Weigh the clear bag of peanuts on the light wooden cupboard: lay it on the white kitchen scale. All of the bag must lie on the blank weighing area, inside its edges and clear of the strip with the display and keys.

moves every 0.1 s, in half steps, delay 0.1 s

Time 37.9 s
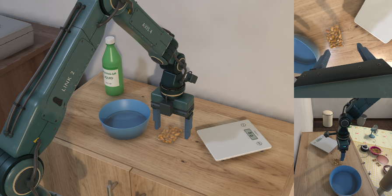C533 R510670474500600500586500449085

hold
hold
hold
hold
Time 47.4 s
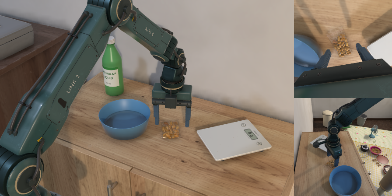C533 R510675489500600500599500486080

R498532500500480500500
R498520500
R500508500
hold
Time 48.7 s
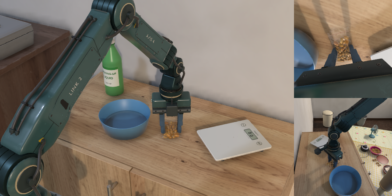C533 R510681489500600500600500501039

R500478500
R500460500
R500444500
R500446500
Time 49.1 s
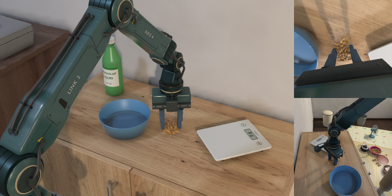C533 R510677489500600500600500501039

R500458500
R500478500
R500492500
hold
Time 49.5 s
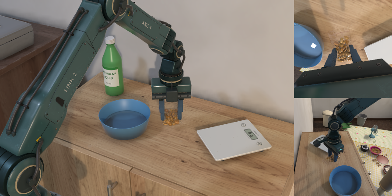C533 R510668489500600500600500501039

hold
R508496497500498500500
R517490492500496500500
R537482483500490500500
R554476471500486500500
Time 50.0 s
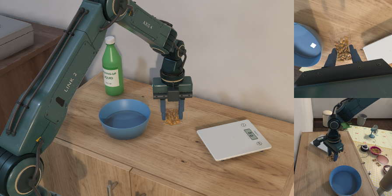C533 R511668489500600500600500502039

R575476461500484500500
R588478456500484498500
R596486451500484500500
R598494449500484500500
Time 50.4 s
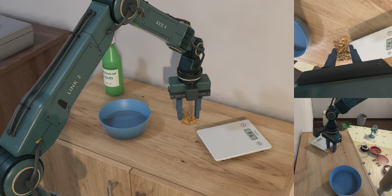C533 R524663482500600500599500512039

R596508451500484500500
R588522456500484498500
R569536465500486498500
R550546473500488498500
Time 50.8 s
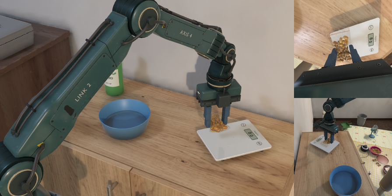C533 R542664472500600500597500523039

R527546485500492500500
R513540493
R504528500
R502514500
